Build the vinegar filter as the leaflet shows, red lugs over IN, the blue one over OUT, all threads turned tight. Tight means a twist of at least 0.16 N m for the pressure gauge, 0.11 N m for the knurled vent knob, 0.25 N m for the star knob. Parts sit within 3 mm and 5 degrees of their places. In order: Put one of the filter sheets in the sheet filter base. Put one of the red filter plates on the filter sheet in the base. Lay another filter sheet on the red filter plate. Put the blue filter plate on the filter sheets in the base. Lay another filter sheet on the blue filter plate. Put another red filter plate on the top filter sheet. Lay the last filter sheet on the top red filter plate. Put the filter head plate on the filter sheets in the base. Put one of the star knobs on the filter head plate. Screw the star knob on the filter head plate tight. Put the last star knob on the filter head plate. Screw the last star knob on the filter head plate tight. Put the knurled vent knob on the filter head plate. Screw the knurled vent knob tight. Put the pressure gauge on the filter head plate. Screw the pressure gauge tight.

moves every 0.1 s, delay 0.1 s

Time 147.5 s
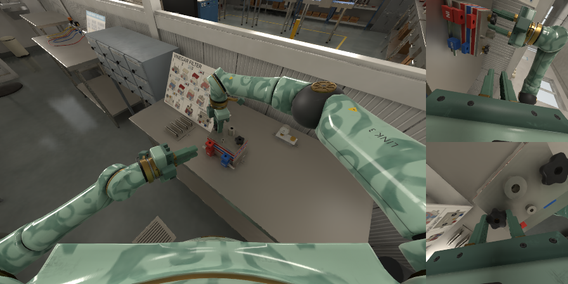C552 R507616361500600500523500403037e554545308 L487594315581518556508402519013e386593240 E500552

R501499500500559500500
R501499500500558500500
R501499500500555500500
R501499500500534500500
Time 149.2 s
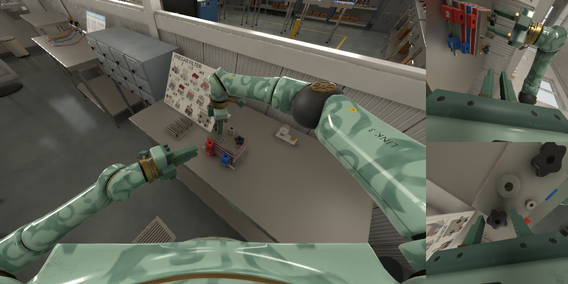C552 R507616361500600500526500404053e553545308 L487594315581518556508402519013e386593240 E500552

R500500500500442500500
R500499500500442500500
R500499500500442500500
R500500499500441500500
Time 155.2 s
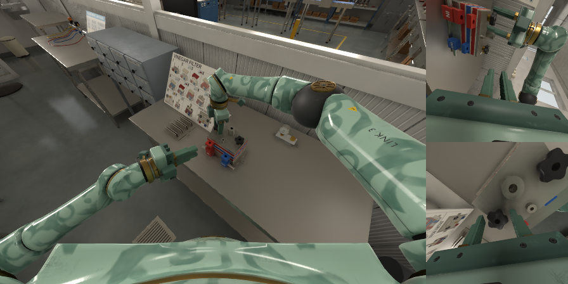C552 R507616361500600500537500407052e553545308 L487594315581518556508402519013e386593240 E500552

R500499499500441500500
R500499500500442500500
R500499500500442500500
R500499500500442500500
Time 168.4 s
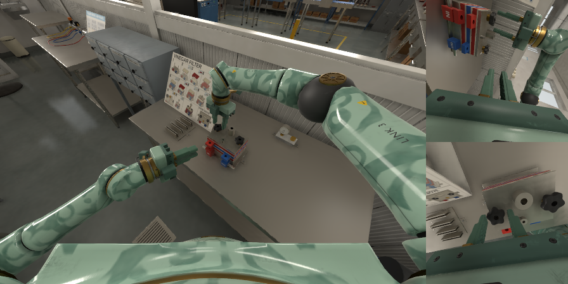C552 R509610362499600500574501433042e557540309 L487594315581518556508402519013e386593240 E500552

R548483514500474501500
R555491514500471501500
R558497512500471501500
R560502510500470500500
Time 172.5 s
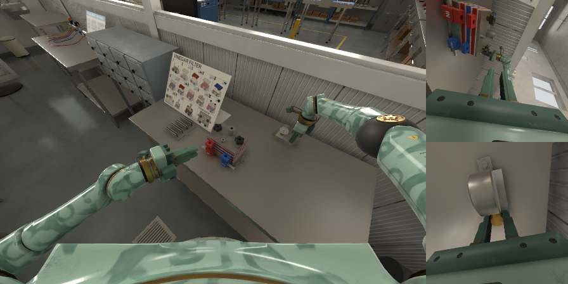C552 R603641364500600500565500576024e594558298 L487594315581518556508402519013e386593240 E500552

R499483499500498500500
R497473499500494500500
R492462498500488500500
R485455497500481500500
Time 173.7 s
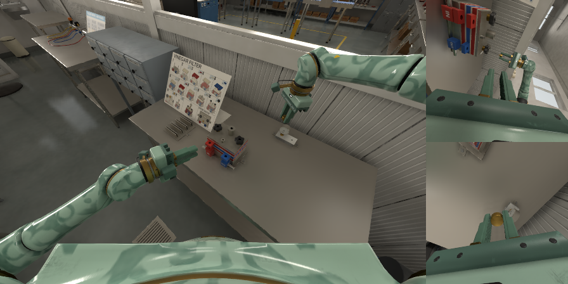C552 R572600359500600500482500598024e603528295 L487594315581518556508402519013e386593240 E500552

R439487489500467501500
R440492489499467501500
R439497489499465500500
R439501489500463500500
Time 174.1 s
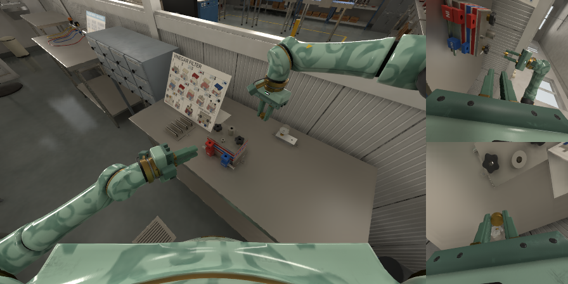C552 R546594354500600500437500578024e592523301 L487594315581518556508402519013e386593240 E500552

R441507489500460501500
R446513490500458501500
R457519492500462501500
R467523494500467501500
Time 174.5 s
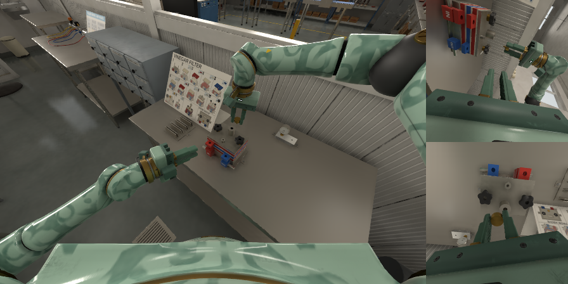C552 R522597350500600500404501529024e576524307 L487594315581518556508402519013e386593240 E500552

R480524496500477501500
R491522498501487500500
R497516499501494500500
R499509500
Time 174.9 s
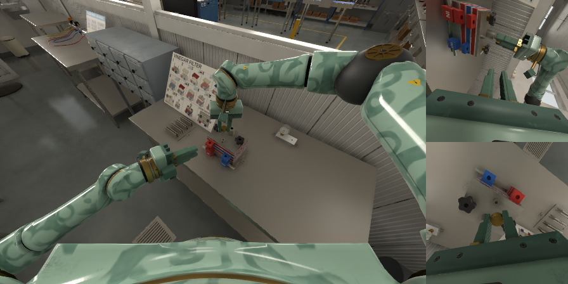C552 R512607348500600500400500494024e567530308 L487594315581518556508402519013e386593240 E500552

hold
hold
hold
hold
R501502494
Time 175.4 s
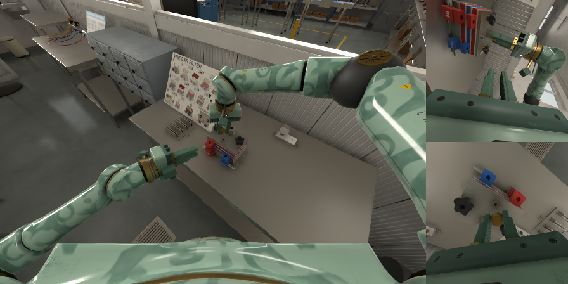C552 R511609349500600500400500492024e567532309 L487594315581518556508402519013e386593240 E500552

R501504489
R501505489
R501505492
R501504495499500500500
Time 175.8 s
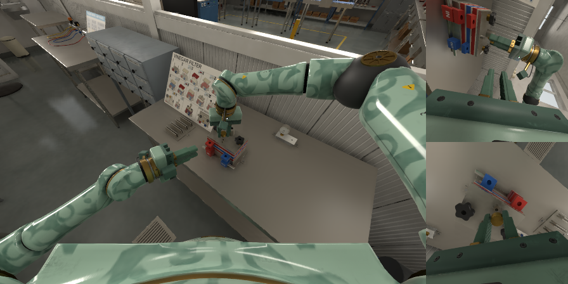C552 R511611345500600500400500492024e569532309 L487594315581518556508402519013e386593240 E500552

hold
hold
hold
R500500500
R500502500
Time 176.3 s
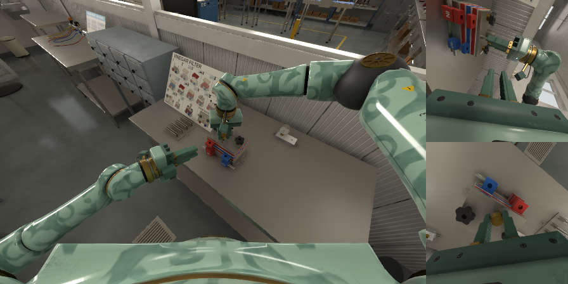C552 R512612344500600500400500492024e569533308 L487594315581518556508402519013e386593240 E500552

R500504500
R500504500
R500505499
R500505499
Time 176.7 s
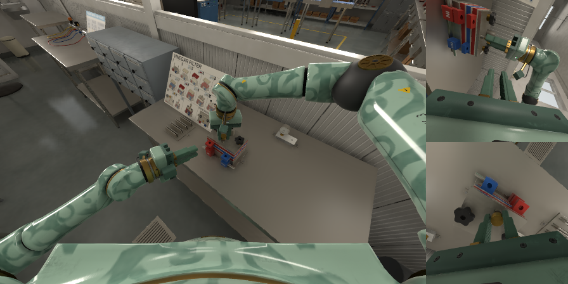C552 R512614344500600500400500492024e569534308 L487594315581518556508402519013e386593240 E500552

R500506499
R500505499
R500499500500500500500
R500499499
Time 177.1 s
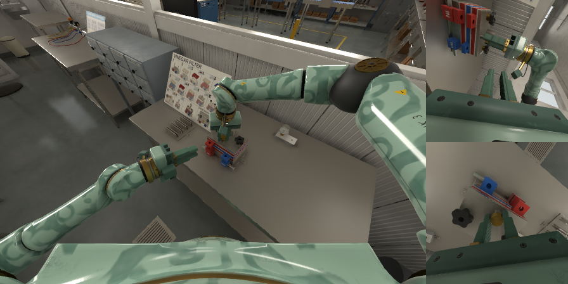C552 R511615345500600500400500492024e569535309 L487594315581518556508402519013e386593240 E500552

hold
hold
hold
hold
R500499499500523500500
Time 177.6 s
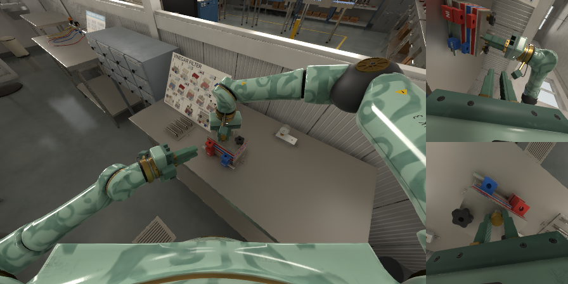C552 R511615344500600500400500492024e569534308 L487594315581518556508402519013e386593240 E500552

R500499500500546500500
R501499500500555500500
R501499500500555500500
R501499500500556499500
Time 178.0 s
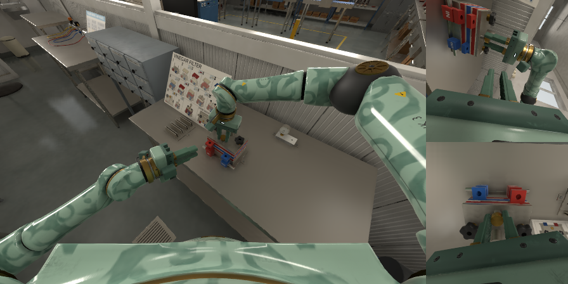C552 R511615345500600500415500553024e569536308 L487594315581518556508402519013e386593240 E500552

R501499500500556499500
R501499500500556500500
R501499500500556500500
R501499500500556499500
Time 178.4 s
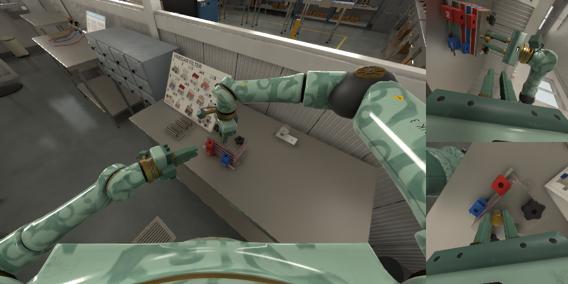C552 R511615345499600500481500598024e570538308 L487594315581518556508402519013e386593240 E500552

R501499499500556499500
R501499499500556500500
R501499499500556500500
R501499499500556500500e502511499
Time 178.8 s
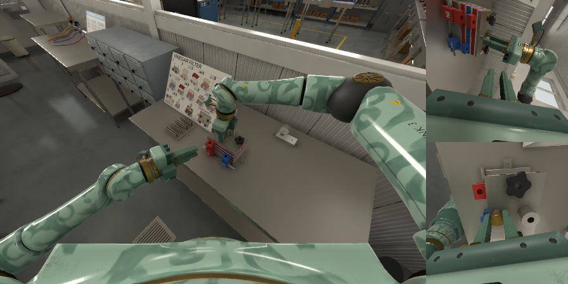C552 R511615345500600500561500579024e571541308 L487594315581518556508402519013e386592240 E500552

R501499499500555500500
R501499499500556500500
R501499498500556500500
R500499498500556500500
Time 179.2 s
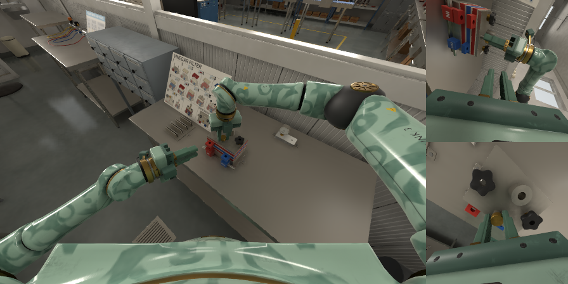C552 R512615345500600500600500509024e572545307 L487594315581518556508402519013e386593240 E500552

R500499498499556500500
R500499498499555500500
R499499499500555500500
R499499499500555500500
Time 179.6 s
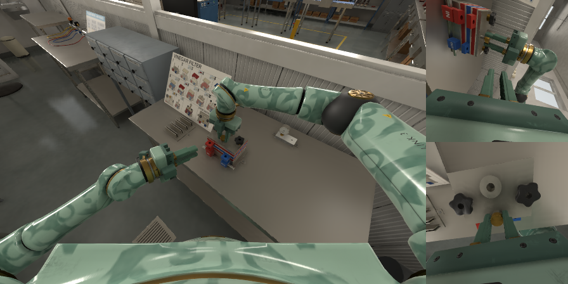C552 R512615345500600500574500432024e572549307 L487594315581518556508402519013e386593240 E500552

R499499499500556500500
R499499499500555500500
R499499499500555500500
R499499500500555501500
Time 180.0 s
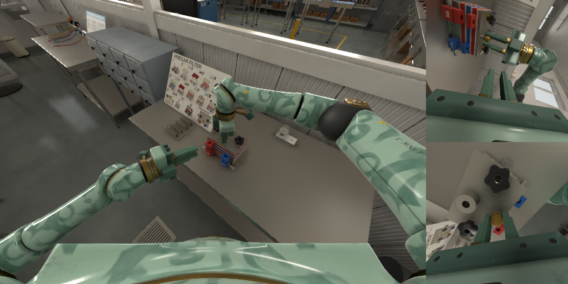C552 R512616345501600500500500400024e572553306 L487594315581518556508402519013e386593240 E500552

R499499500500553501500
R499499500500532500500
R499499500500508500513
R499499500500478501500
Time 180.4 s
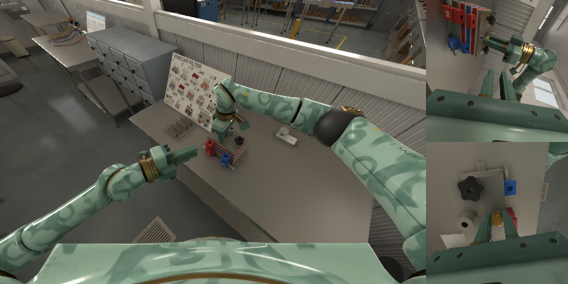C552 R512616345501600500444500417029e572557305 L487594315581518556508402519013e386593240 E500552

R499500500500455501500
R500500500500444500500e501492502
R500499500500443500500
R500500499500442500500
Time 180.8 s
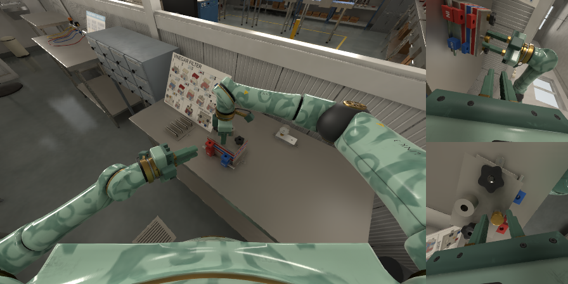C552 R512615345500600500505500400037e572555306 L487594315581518556508402519013e386592240 E500552

R500499499500442500500
R501500499500443500500
R500499500500443500500
R500499500500443500500
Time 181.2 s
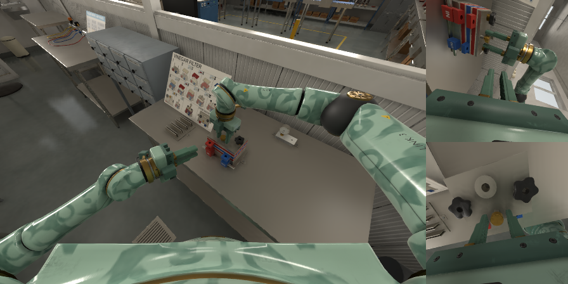C552 R512616345500600500579500439037e572550307 L487594315581518556508402519013e386593240 E500552

R500499499500442500500
R500499499500443501500
R501500500500443501500
R501500500500443500500
